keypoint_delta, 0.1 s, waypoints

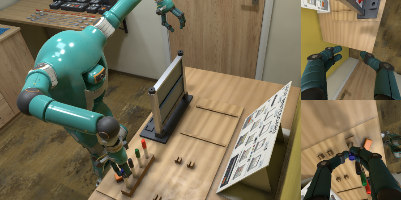R -219 843 592, -1 100 -1, -66 1 75, 4, tips 0 -12 145, 12 6 146, -12 12 147. L 41 641 1269, 40 89 -21, -78 46 43, 45, tips 0 32 146, 12 -30 146, -12 -30 147. Base. Camera 980, -9 65 75, 99 14 0

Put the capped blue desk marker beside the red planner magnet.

R499488501499500502505500494t500514494i500493497m500486495 L500500500t500499500i500500500m500501500 B500500500
